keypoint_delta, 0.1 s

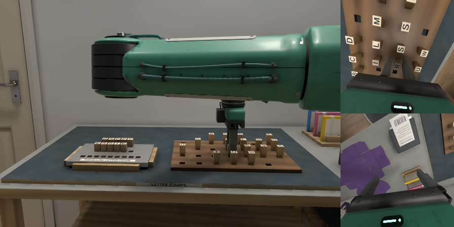R 620 74 780, 0 100 0, -95 0 30, 110. L 174 272 764, 1 100 0, -6 0 -100, 29. Base. Camera 320, 0 22 98, 100 1 0

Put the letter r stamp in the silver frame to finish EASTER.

R500500500500500500500500500 L500500499502500529498501471 B500500500
